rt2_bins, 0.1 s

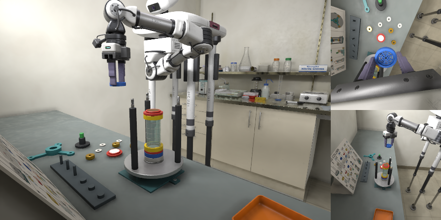R 655 183 264, 1 0 -100, -90 -44 -1, 55. Base. Camera 1077 737 302, -76 -61 -20, -63 78 0

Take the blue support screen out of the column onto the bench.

0 125 109 120 128 128 128 149 128 128 128
